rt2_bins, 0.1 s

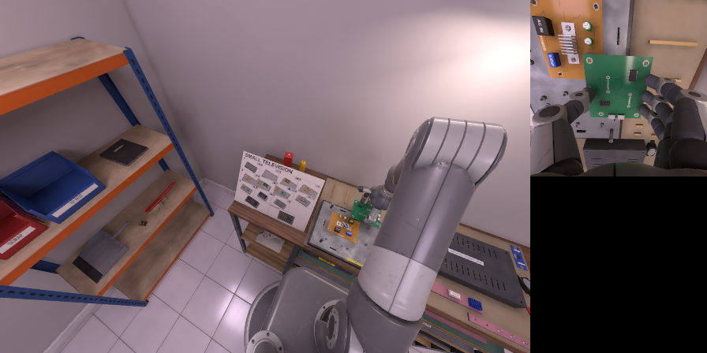R 594 -65 962, 1 0 -100, 100 2 1, 79, tips 0 -52 176, 30 50 178, 0 50 178, -30 50 178. Base. Head 28 52. Camera 7 192 1742, 54 29 -79, 47 -88 0

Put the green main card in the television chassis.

0 116 114 125 128 128 128 147 128 128 128 128 128 128 128 128 128 128 128 128 128 128 128 128 128
